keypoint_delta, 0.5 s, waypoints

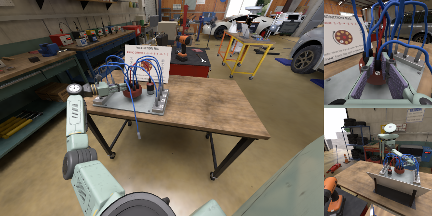R -252 363 628, 82 16 55, 56 -1 -83, 18. Base. Head -29 41. Camera 1350, 0 66 75, 100 0 0

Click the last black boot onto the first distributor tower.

R500496500510504485490504515 B501500500 E500500
